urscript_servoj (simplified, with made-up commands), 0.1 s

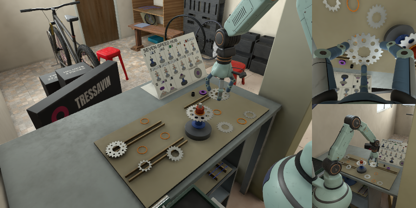R joints 18 28 109 1 39 -87, 450 -147 973, 0 -1 -100, 37 93 -1, 82, tips 0 -48 147, 44 25 147, -42 24 147. Torso joints 319. Base. Camera -4 570 1490, 65 -50 -58, -63 -77 -4
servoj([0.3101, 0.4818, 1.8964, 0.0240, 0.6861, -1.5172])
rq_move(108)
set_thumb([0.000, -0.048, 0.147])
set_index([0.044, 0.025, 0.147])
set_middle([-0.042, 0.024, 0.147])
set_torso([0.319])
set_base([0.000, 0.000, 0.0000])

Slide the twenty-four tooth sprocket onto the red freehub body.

servoj([0.2215, 0.3958, 1.9386, 0.0281, 0.7354, -1.4400])
rq_move(134)
set_thumb([0.000, -0.024, 0.142])
set_index([0.013, 0.007, 0.138])
set_middle([-0.012, 0.007, 0.138])
